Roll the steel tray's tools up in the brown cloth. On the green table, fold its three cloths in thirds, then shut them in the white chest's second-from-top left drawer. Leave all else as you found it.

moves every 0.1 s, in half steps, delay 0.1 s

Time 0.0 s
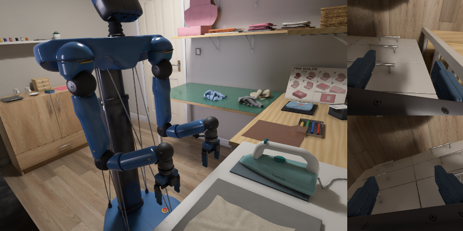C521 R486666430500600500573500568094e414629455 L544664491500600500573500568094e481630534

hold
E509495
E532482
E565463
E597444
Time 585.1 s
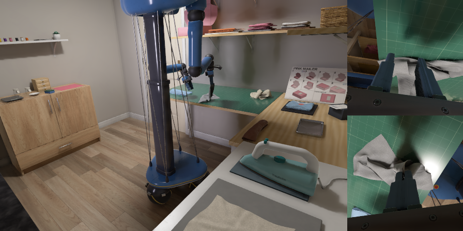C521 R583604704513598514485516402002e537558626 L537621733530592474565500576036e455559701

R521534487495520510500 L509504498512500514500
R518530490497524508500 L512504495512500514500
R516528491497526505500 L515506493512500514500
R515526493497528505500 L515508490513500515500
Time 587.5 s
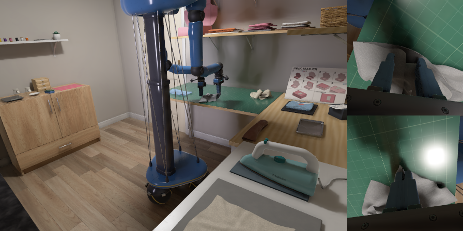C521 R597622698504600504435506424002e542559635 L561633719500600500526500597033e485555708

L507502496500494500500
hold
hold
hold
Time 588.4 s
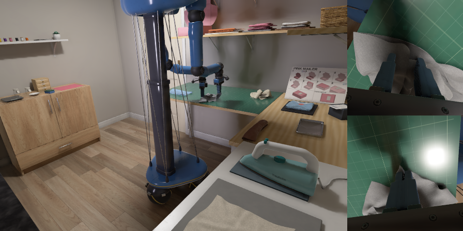C521 R597623698504600504435506424002e542559635 L562635718500600500523500597033e485555708

L496522501497500500500
L500520500
L502518499497500500500
L500510500
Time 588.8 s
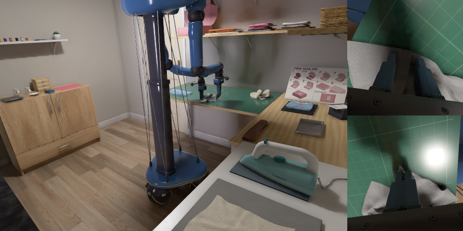C521 R597623698504600504435506424002e542559635 L560641719500600499523501597033e486555709

L500504500
L500502500
hold
hold
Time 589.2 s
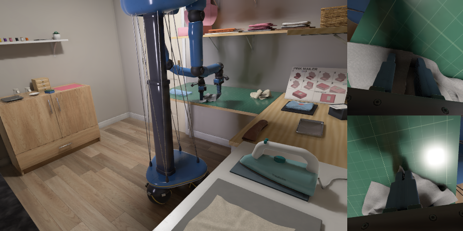C521 R597623697504600504435506424002e542559635 L560643718500600498523502597033e487555709

L494496502
L488494502
L484498503
L487502503
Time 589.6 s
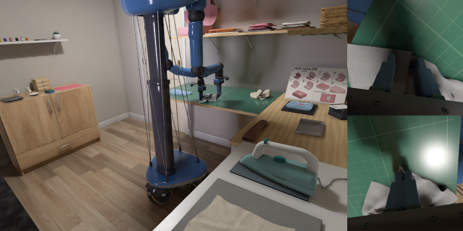C521 R597623698504600504435506424002e542559635 L558642719500600498523502597033e484556709

L491504502
L497504500498500501500
L500504500
L501504502498500501500
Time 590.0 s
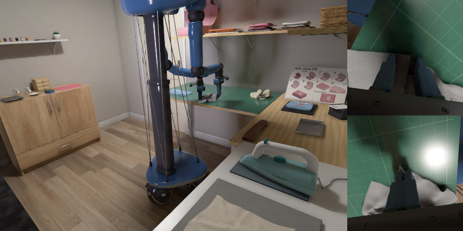C521 R597623698504600504435506424002e542559635 L557643719499600498523503597033e484556709

L500502500
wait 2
L500500500500500500496
hold
L500500497500500500492
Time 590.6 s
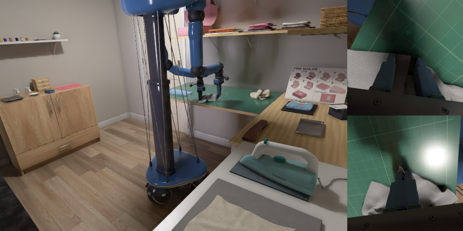C521 R597623698504600504435506424002e542559635 L557643719499600497523503597033e484555709

L499500496
L499500496500500500490
L499500496
L499500496500500500497
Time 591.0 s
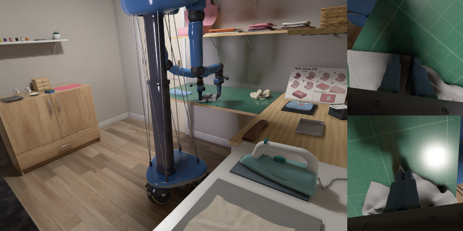C521 R597623698504600504435506424002e542559635 L557643718499600497523503597020e484556709

L499500496
L499500496500500500496
L499502496
L498502494500500500493
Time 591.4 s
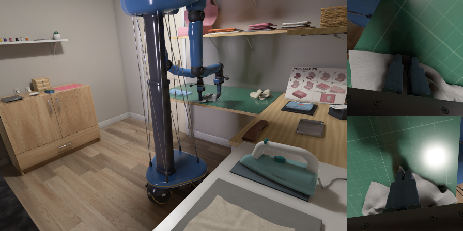C521 R597623698504600504435506424002e542559635 L557643718499600497523503597014e484556709

L496500493500500500493
L496502493498500501495
hold
L497508497
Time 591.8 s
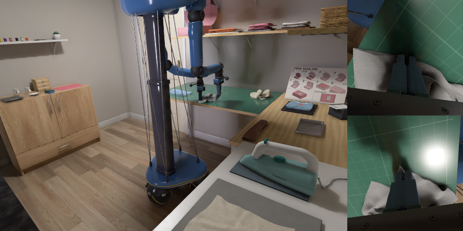C521 R597623698504600504435506424002e542559635 L557642717499600497523503597005e483556708

L497508497
hold
hold
L497502497500500500500
L497496497502500499500
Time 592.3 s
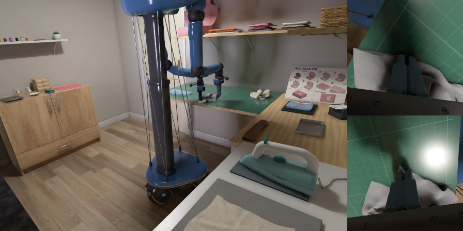C521 R597623698504600504435506424002e542559635 L557642717499600497523503597005e483556708

L497492497502500499490
L497488500502502499500
L497482503502506499500
L491478502503510500500
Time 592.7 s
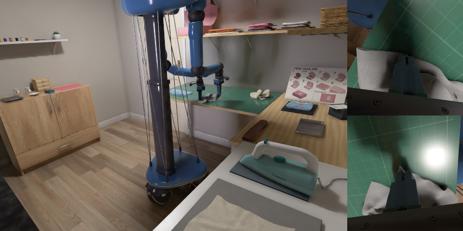C521 R597623697504600504435506424002e542559635 L556639716500600498525502597002e480557708

L490476503503510500500
L491478502502510499500
L496486501502506499500
L497496500
